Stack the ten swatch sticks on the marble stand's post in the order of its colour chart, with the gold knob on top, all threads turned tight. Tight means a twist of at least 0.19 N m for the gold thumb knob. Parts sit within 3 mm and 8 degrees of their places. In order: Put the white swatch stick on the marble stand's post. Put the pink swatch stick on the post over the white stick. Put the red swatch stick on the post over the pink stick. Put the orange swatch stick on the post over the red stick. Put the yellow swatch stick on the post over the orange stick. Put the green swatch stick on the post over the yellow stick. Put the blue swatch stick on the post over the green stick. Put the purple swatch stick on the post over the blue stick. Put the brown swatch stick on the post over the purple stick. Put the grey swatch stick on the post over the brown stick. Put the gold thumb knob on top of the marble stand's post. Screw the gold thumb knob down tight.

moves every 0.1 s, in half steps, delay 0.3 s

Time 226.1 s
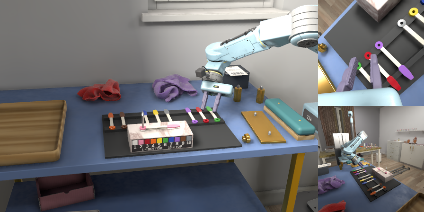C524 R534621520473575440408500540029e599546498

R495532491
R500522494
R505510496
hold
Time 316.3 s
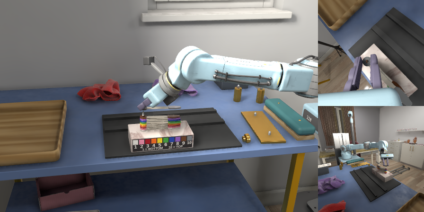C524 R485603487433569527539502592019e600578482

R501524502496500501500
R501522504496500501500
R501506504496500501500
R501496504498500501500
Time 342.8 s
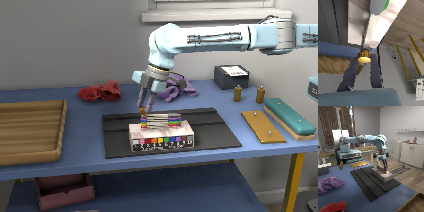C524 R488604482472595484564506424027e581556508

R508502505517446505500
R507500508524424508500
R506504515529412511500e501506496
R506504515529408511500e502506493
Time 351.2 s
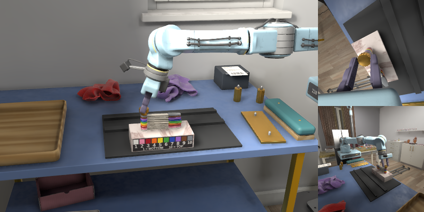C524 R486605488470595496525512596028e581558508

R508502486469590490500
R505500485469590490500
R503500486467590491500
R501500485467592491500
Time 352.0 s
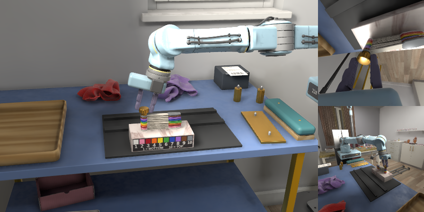C524 R489606484475596488596523486029e581557508

R495500491476570492500
R496502495485544495500
R499504496493518498500
hold
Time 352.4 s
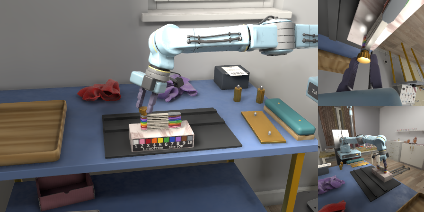C524 R488605482473595484570508429028e581556508

R501504497499498498500
hold
hold
R503504497499498498511
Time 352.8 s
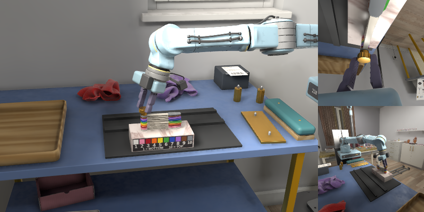C524 R488605482472595484564506423027e581556508

R504502494499494498500
R508502497506470500500
R508500505517446505500
R508502510524424508500
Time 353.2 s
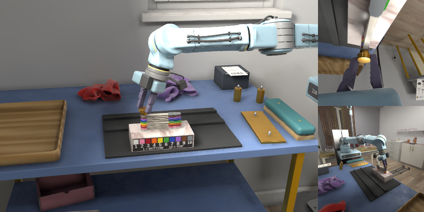C524 R488605481473595483566505425035e581557509

R508504510529412511500
R504504516531408510500
R502502516531406510500
R498502518529408511500e501506497
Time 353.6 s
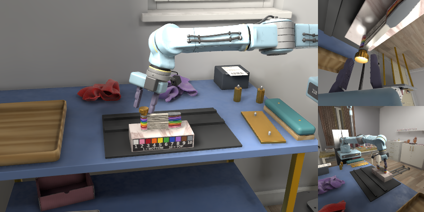C524 R490605483476596486593518468038e581556508

R497500514529410511500e502508495
R494500513529410511500
R490498512529410511500
R489498510529410511500
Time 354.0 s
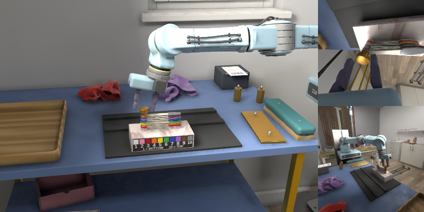C524 R490606486476597492588525540038e581558508

R488498509529412511500
R487496505529412511500
R486496503529412511500
R486496503529412511500
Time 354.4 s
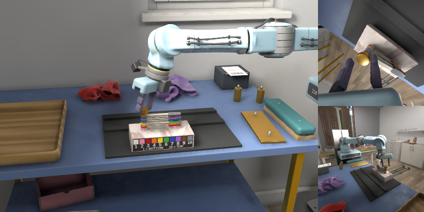C524 R487605488472596496541515590038e581558509

R487496498529410511500
R486496497529410511500
R487496494529410511500
R488494491529414511500
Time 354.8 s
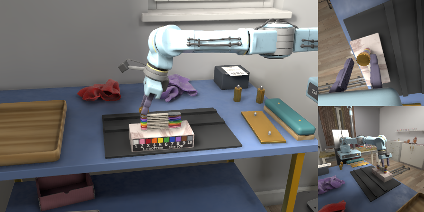C524 R484604489466594497476494597038e581559508

R492496490524426508500
R495498493517446506500
R501502496507472502500
R505504496497504497487
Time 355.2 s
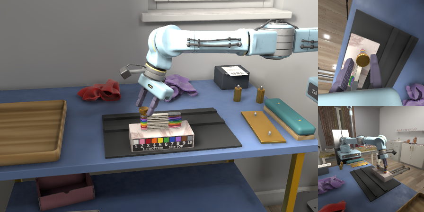C524 R482603487462592494426473562038e581559509

R505504502487536494500
R507504506480562492500
R509504507473578491500
R510504505471586489500
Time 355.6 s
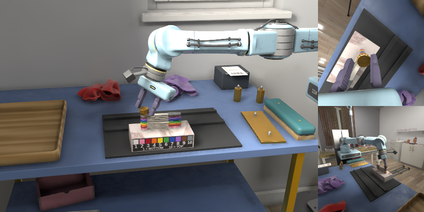C524 R482604486463592493426475562038e581559508

R511504502470590488500
R513506502471590489500
R513506500471590489500
R514506497470590488500
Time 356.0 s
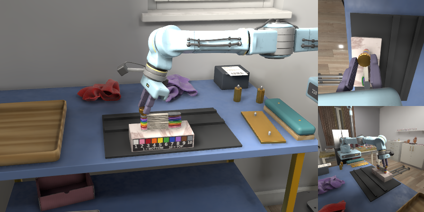C524 R484604488466594496476496597028e581559509

R513506495468588488500
R512504491469590490500
R509504490469590490500
R507502489469590490500
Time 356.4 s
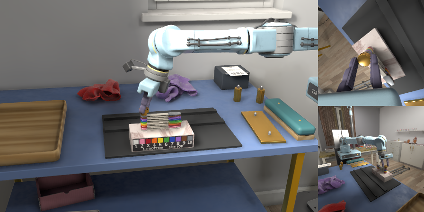C524 R487605488471596496541516590028e581558509

R506500487469590490500
R503500486467590491500
R502500487468590493500
R499498485469592490500
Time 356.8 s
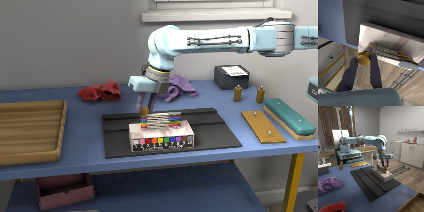C524 R489606486475597492588526539029e581558509

R497498486469592490500
R495498487469592490500
R494500489472584489500
R495500493476570492500
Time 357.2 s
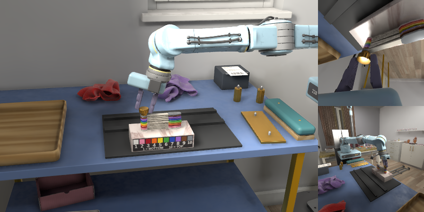C524 R489605483475596486593520468028e581557508

R496502495485544495500
hold
hold
hold
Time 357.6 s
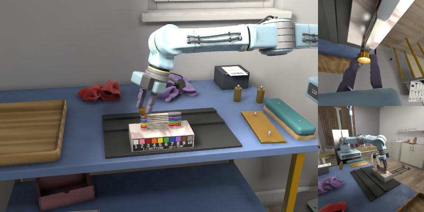C524 R488605482472595484566507425028e581557509

R503502497497500499511
R507502495497494499500
R509502497506472500500
R506500504516448503500
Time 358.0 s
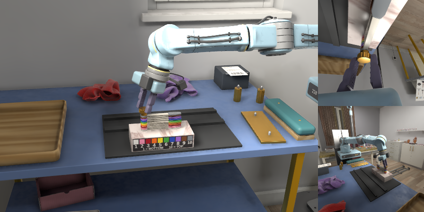C524 R488605482472595484564506424028e581557509

R506502511524428506500
R507504514529414511500
R505502513530406512500
R501502515529406511500e501510497
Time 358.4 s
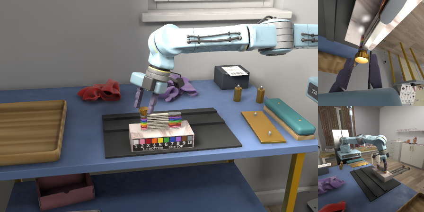C524 R489605482476596484586513451038e581557510

R498502518531408510500
R497502514532408512500
R494498513529410511500
R491500512529412511500
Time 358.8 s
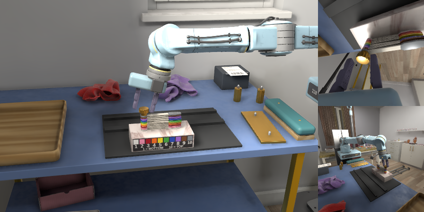C524 R490606485477597491594525522038e581558508

R490500512529412511500
R488498507529410511500
R485496506529410511500
R487496505527418509500
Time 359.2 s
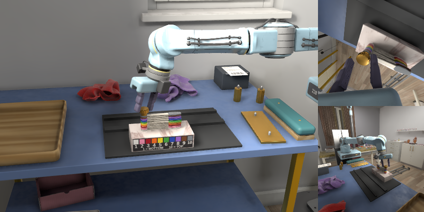C524 R488606488473596496557519580038e581558508

R490496502522432509500
R494498496515456505500
R498500494504480501487
R501502496493514498500
